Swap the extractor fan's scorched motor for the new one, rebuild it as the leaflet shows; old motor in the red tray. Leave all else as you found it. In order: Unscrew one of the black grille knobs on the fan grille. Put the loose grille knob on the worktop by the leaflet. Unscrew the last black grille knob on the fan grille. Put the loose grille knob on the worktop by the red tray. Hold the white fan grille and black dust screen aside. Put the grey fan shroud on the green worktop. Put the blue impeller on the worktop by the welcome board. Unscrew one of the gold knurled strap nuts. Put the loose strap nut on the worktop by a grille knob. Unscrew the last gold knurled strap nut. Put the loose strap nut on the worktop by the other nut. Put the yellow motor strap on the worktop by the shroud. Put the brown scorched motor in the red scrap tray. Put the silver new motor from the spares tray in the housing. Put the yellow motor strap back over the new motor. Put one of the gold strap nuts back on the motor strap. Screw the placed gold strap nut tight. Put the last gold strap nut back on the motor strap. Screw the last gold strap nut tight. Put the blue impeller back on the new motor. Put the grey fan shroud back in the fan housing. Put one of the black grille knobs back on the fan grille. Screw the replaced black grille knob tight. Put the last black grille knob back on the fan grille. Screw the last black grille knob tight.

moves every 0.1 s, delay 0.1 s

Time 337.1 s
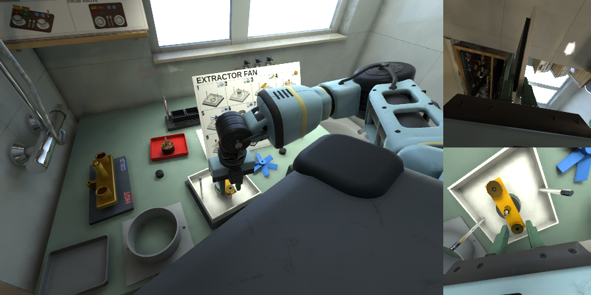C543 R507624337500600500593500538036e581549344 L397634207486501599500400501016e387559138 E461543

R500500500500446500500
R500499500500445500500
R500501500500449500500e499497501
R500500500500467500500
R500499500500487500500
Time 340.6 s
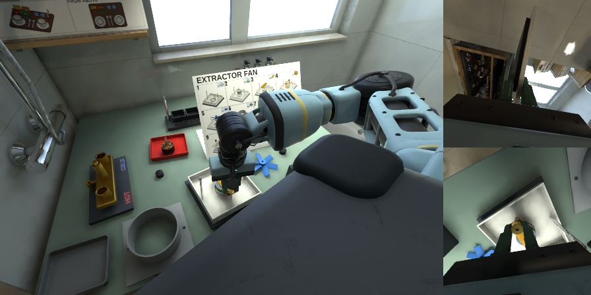C543 R507624336500600500401500490023e582553344 L397634207486501599500400500016e387559138 E461543

R500500500500555500500
R500500500500552500500
R500500500500533500500
R500500500500513500500
hold
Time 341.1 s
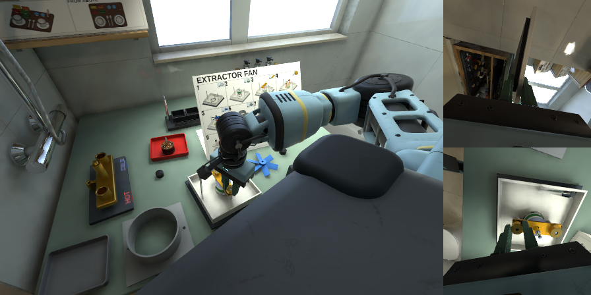C543 R507624336500600500423500564023e582554343 L397634207486501599500400500016e388559138 E461543

hold
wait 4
R500500500500500500513
hold
hold
hold
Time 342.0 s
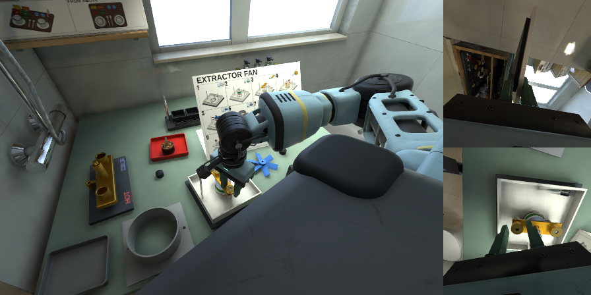C543 R507624336500600500424500565036e582554343 L397634207486501599500400501016e388559138 E461543

R500500500500495500500
R500500500500476500500
R500500500500456500500e499495500
R500500500500447500500
R500499500500446500500
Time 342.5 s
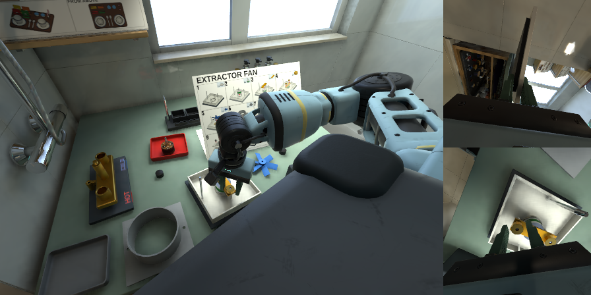C543 R506624337500600500403500526036e582554344 L397634207486500599500400500016e387559138 E461543

R501501500499447500500
R500500500500446500500
R500500500500446500500e499496501
R500500500500446500500
R500500501500446501500
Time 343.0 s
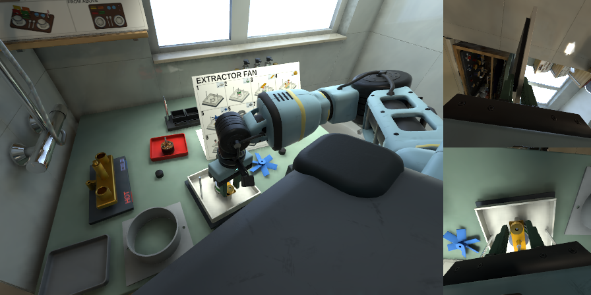C543 R506624337500600500426500433036e581553344 L397634207486501599500400501016e387559138 E461543

R500500500500445501500
R500500500500446500500e499495501
R500500500500446500500
R500500500500445500500
R501500500500446500500
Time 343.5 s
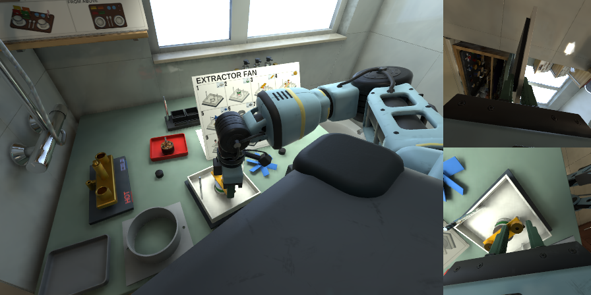C543 R506624337500600500518500402036e581551344 L396634207486501599500400500016e387559138 E461543

R500500500500446500500e499496501
R500500500500446500500
R500500500500446500500
R500500500500446500500
R500500500500446500500e500496501
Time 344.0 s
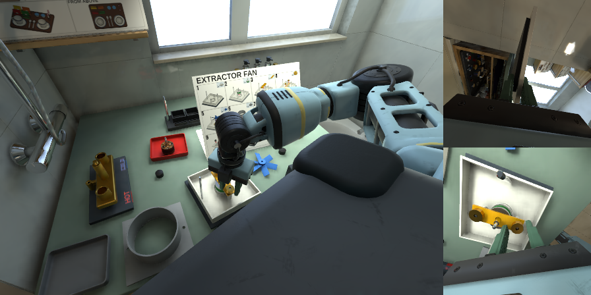C543 R506624337500600500593500463036e581550344 L397634207486501599500400501016e387559138 E461543

R500500500500446500500
R500499500500446500500
R500499500499447500500
R500500500499446500500e499495501
R500501500500446500500
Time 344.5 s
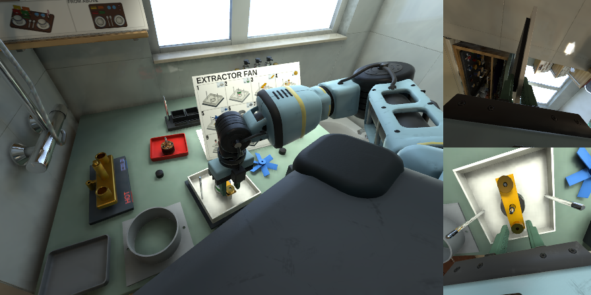C543 R507624337500600500581500558036e581549344 L397634207486501599500400500016e387559138 E461543

R500500500500446500500
R500500500500451500500
R500500500500470500500
R500500500500490500500
hold
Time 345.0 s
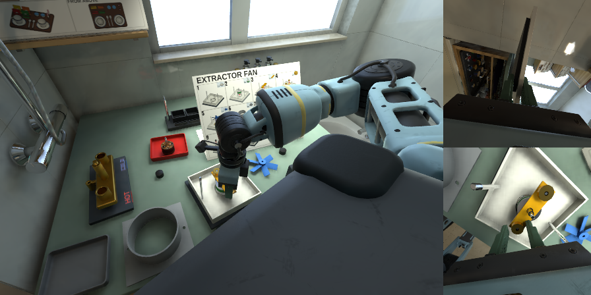C543 R507624336500600500518500598036e580548345 L397634207486501599500400500016e387559138 E461543

R500500500500500500464
hold
hold
R500500500
R500500500500505500500
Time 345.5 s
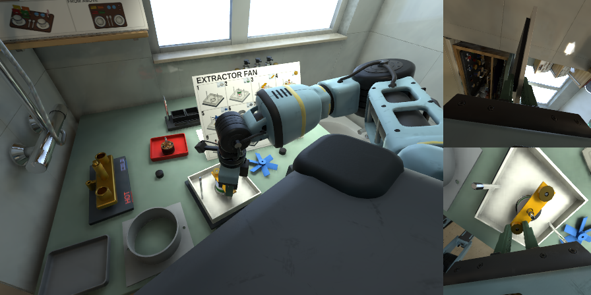C543 R507624336500600500518500598023e580548344 L397634207486501599500400501016e387559138 E461543

R500500500500525500500
R500500500500544500500e501499500
R500500500500553500500
R500500500500554500500
R500500499500555500500
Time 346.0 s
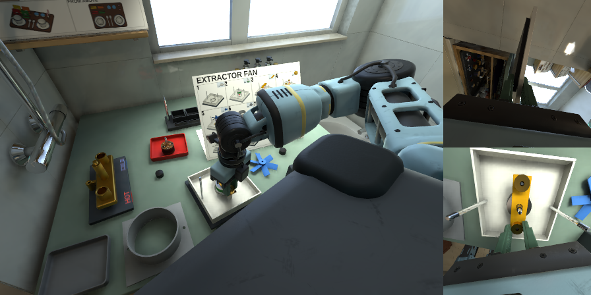C543 R507624337500600500573500568023e580548344 L397634207486501599500400501016e387559138 E461543

R500500499500555500500e501501499
R500500499500554500500
R500500499500554500500
R500500499500554500500
R500500499500554500500e499500501
